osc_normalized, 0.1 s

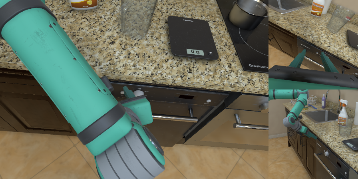R 72 -559 918, 63 -42 -65, -44 -89 13, 68. Camera -124 -390 1342, 33 -45 -83, -68 -73 12

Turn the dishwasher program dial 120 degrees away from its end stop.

[-0.041, -0.036, -0.075, -0.025, -0.087, -0.042, -0.06]
